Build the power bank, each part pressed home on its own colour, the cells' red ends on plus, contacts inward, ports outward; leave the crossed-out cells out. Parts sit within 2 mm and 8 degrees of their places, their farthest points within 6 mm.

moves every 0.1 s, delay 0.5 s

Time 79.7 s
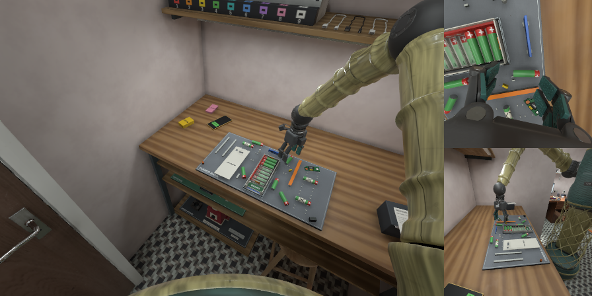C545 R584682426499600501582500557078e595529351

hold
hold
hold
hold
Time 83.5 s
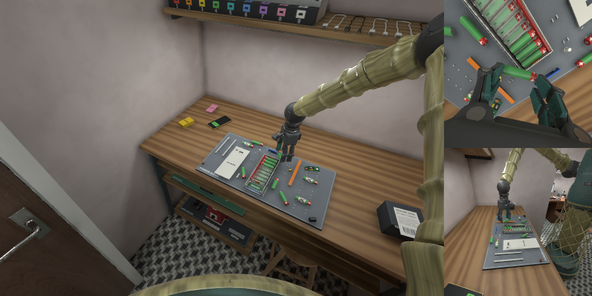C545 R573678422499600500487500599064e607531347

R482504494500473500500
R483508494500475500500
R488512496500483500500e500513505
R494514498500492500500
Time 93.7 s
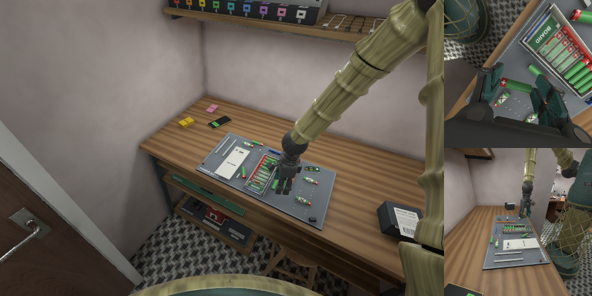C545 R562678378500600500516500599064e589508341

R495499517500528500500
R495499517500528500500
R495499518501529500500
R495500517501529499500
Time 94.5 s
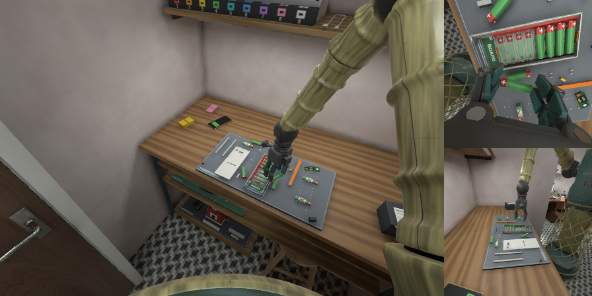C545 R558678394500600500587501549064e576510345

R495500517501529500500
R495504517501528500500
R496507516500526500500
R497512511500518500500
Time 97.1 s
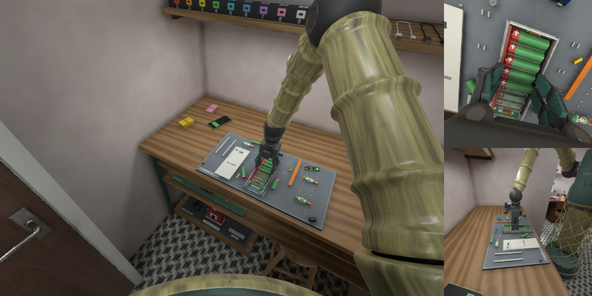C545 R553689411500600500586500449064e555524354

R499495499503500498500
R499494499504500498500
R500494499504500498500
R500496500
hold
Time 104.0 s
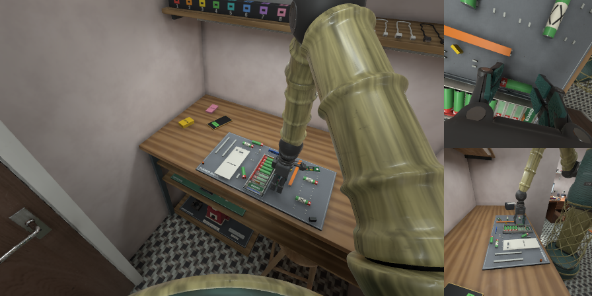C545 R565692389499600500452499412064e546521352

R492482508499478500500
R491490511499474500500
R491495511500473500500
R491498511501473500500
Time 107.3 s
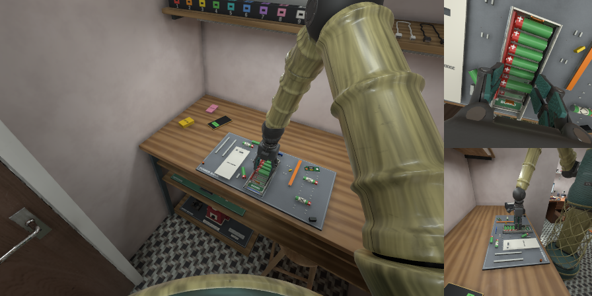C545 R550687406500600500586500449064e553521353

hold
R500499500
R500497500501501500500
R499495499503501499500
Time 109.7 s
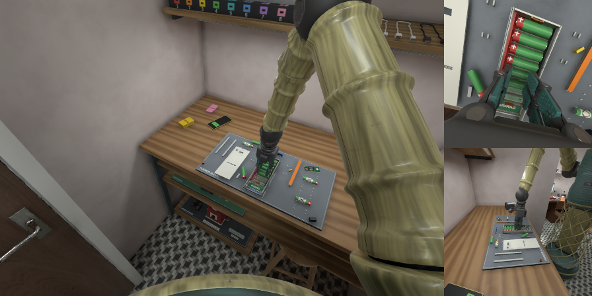C545 R550688406503600506587500450031e548520352

hold
R501514500
hold
hold
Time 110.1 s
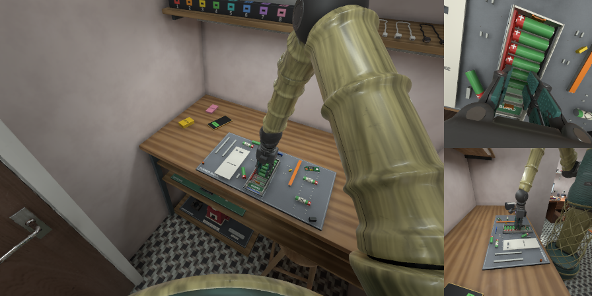C545 R550689406503600505587500450031e548522353

R501508500
R501499501
R500485503
R500472508
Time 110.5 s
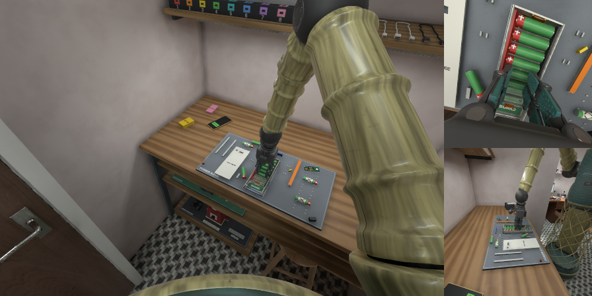C544 R550689407503600505587500450032e548522354

R500474521500500500500e506490496
R501487535499499500500
R503500547498498501500
R503504554498498501540
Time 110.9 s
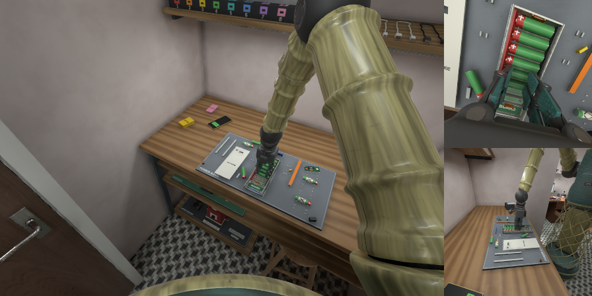C545 R550689406502600505587500450031e548521352

R502503553499499501540
R500502553500498501540
R501503553499498501531
R502505553499498501500
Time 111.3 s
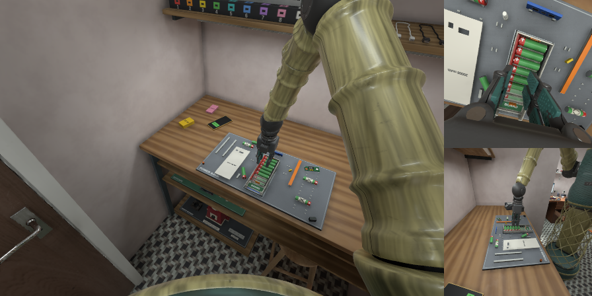C544 R550680416503600505587500450031e550518352

R502506550
R501507542500499501500
R499511527
R499514514
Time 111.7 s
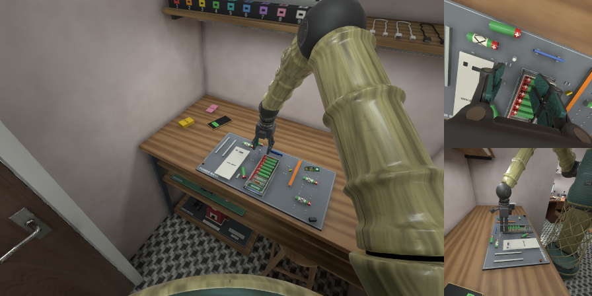C545 R551681439501600502588500453071e553533358

R499511506
R500506501
hold
R499500499
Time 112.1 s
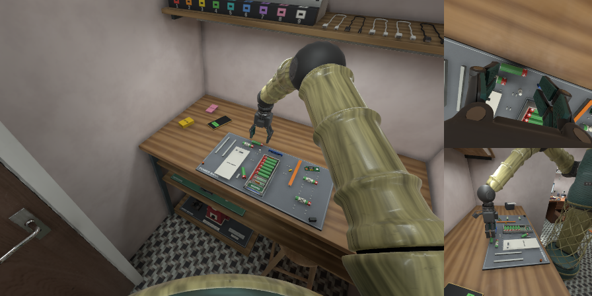C545 R552684460500600499589500455078e555554364

hold
hold
R500500500
hold
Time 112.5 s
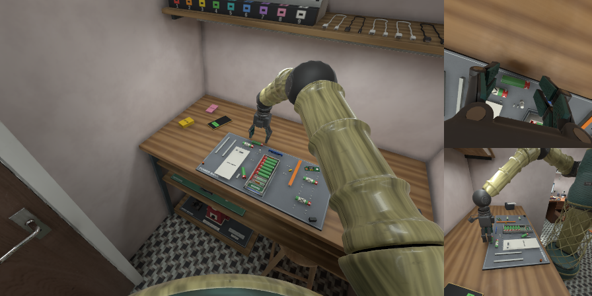C545 R552688464499600500589500455078e555562365

hold
R500503499
R500507499
R499509500
R499508500
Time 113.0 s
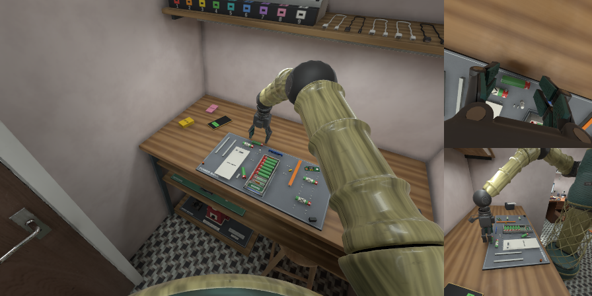C545 R552688464499600500589501455078e555562365

R500506500
hold
R500500499
R499500499500500500475
hold
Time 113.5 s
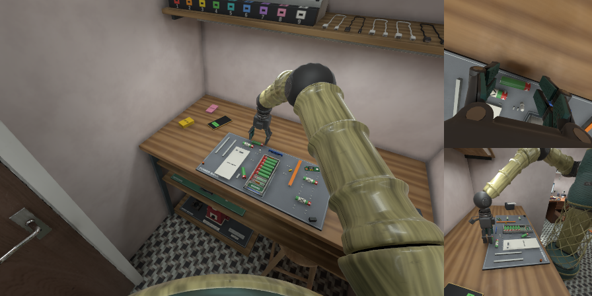C545 R552691464499600500589500455078e555564365

hold
R500500500
hold
hold
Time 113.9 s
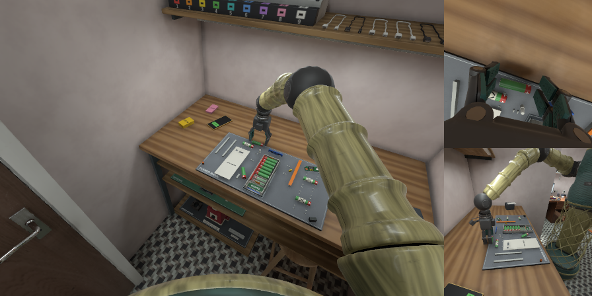C545 R552693464499600500589500455078e555565365

hold
hold
R500494500
R500486500500499500500
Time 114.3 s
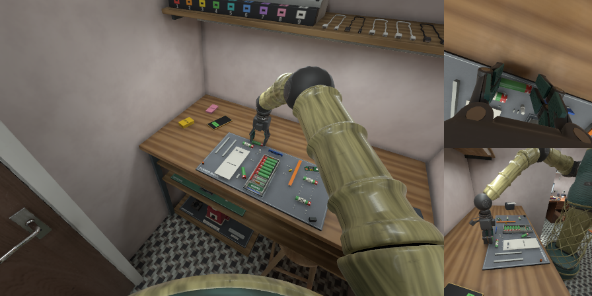C545 R552693464499600500589500455064e555565366

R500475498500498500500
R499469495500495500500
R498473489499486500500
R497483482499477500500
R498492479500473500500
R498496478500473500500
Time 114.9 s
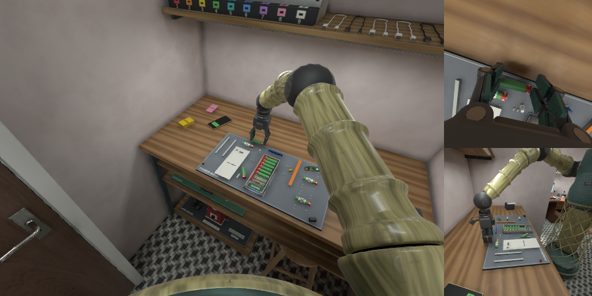C545 R552690464499600500590501456064e555563365

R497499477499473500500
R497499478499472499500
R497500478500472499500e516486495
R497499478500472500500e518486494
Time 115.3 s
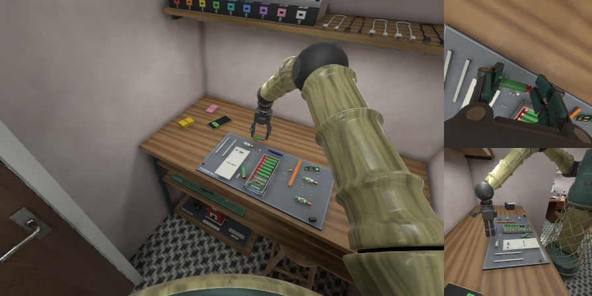C545 R551680460499600500597501475064e557550363

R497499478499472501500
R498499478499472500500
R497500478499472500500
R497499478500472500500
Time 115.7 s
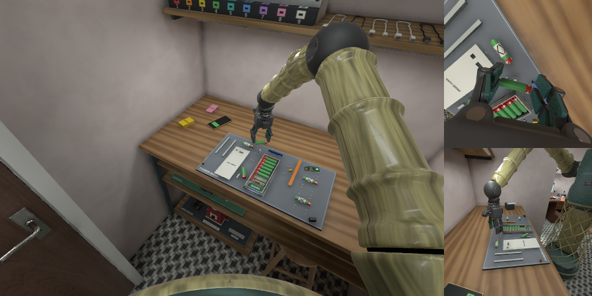C545 R550679450500600500598500518064e562540360

R497499478500473500500
R497500477499473500500
R497499478499472500500
R497499478500472500500
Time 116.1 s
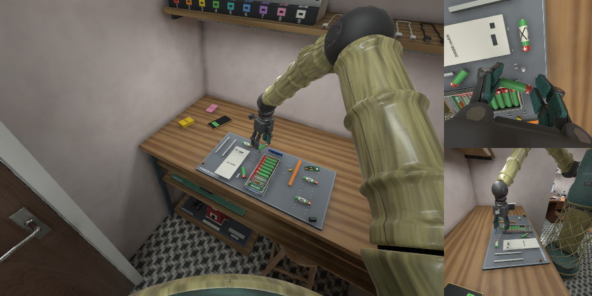C545 R549678440500600500581500558064e569534358

R497500478500472500500
R497500478500472500500
R497499478499473500500
R497499478499473500500
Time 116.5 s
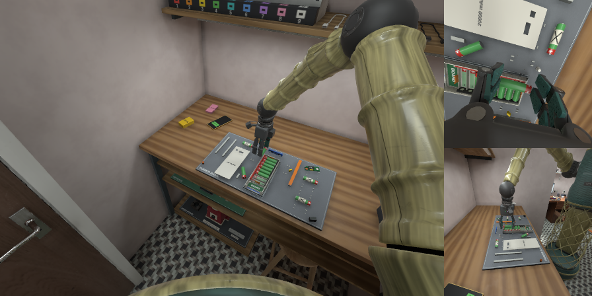C545 R548678430500600500550500587064e575529355

R497500478499472500500
R497500478500472500500
R497499479500472500500
R497499478499472500500e517499495
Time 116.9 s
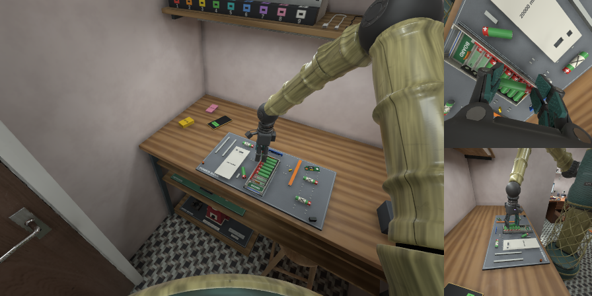C545 R547678421500600501508499600064e581526353

R497500478499472500500e518500495
R497501478500473500500e515500495
R497504479500474500500e512502497
R497508481499476500500e508504500
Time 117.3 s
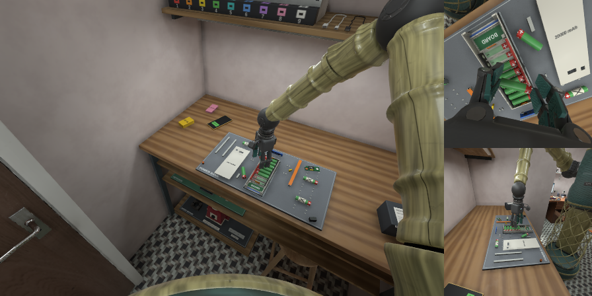C545 R546678411500600501466499594064e587523350

R498512488499485500500
R499515494499493500500
R499511498
R499505499
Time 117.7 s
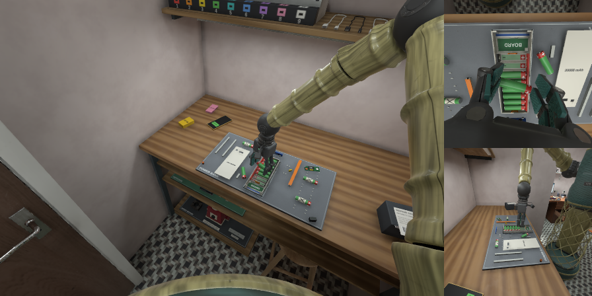C545 R544678401500600500429499571064e593523348

R500501499501500500500
hold
hold
hold
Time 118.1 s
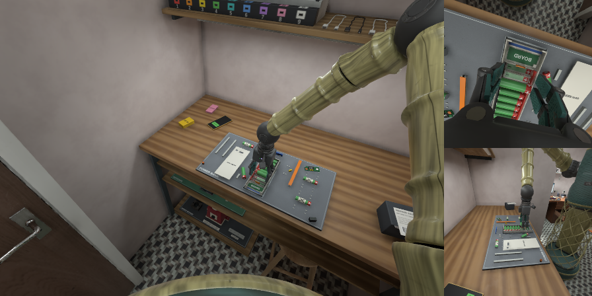C545 R544683395500600499414500551064e595526349

hold
R499505500
R499509499
R499509499
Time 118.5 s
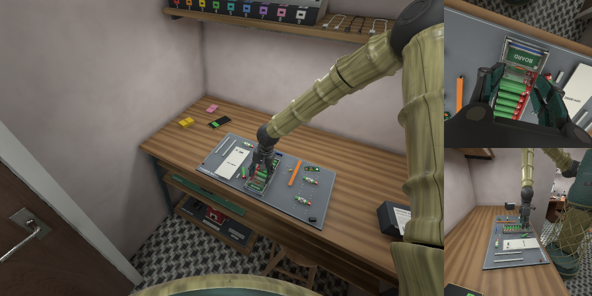C545 R544685395499600500414499550064e594527350

R499505500
hold
R500500500500500500510
R500500500500500500506
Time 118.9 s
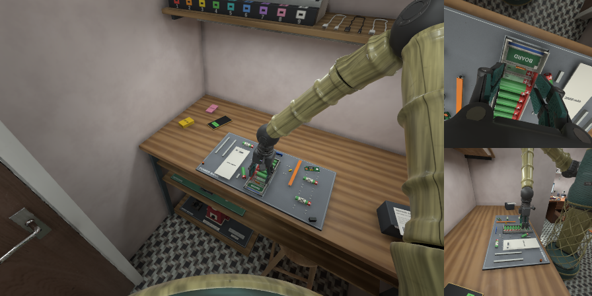C545 R544686395499600500414500550064e593527350

hold
hold
R499499500499500500500
R499497500498500501500
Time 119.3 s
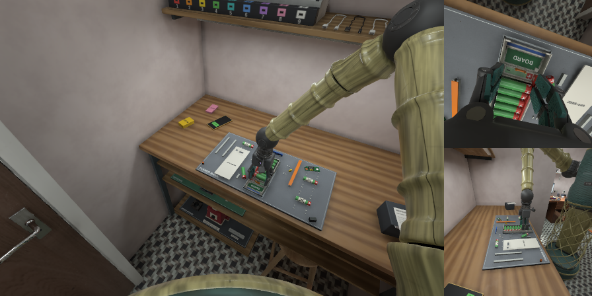C545 R543688395499600500414500550064e592529351

R500495500497500502500
R501494501496500503500
R501495501496500503500
R500497500
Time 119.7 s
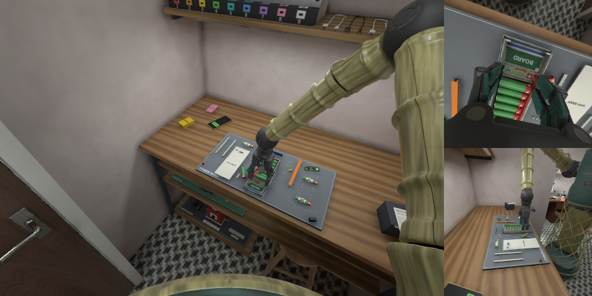C545 R544689395499600500414500550070e592529351

hold
hold
R499499500500500500461
hold
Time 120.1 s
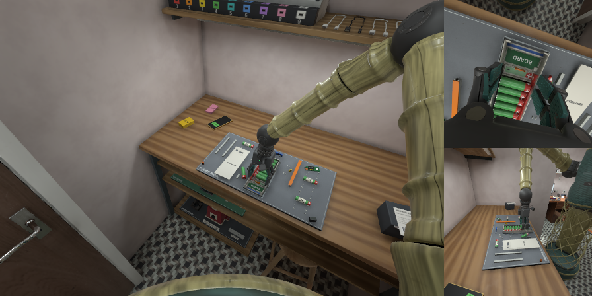C545 R544687395497600495414500550070e598531350

hold
hold
hold
hold
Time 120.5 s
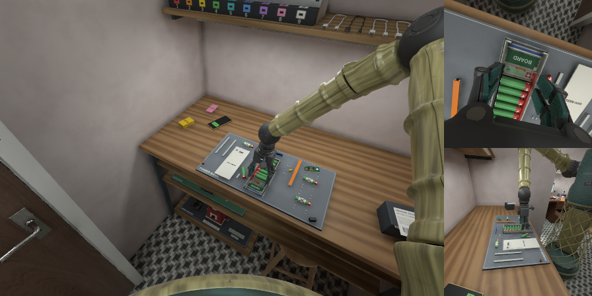C545 R544686395495600493414499550070e601532350

R500501499
R500505500
R499507500
R499507500
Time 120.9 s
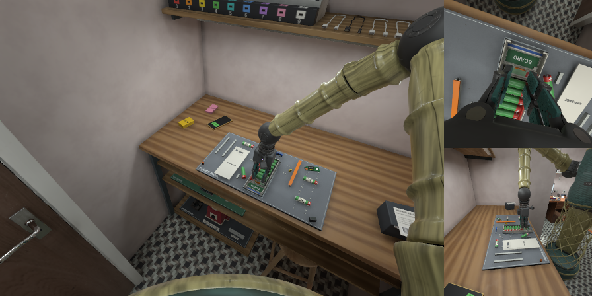C545 R544686396495600493414499550031e601532350

R499508499
R499511499
R500511500
R500513499
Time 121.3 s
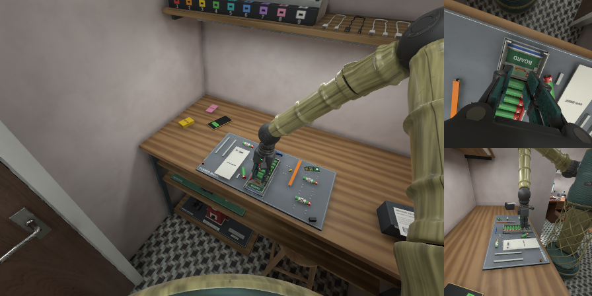C545 R544687396495600493414499550031e601533350

R500514499
hold
hold
hold
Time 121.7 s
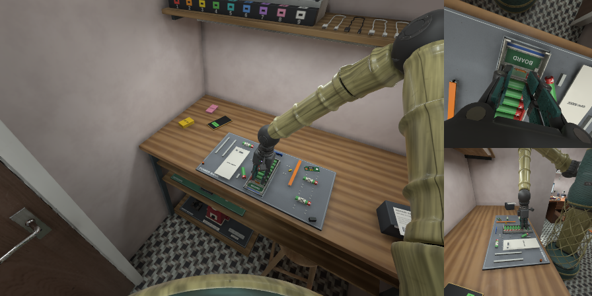C545 R544689396496600494414499550031e599534352

R500508499
R500500500
R498487501499503501500
R495474502500507500500e504484492
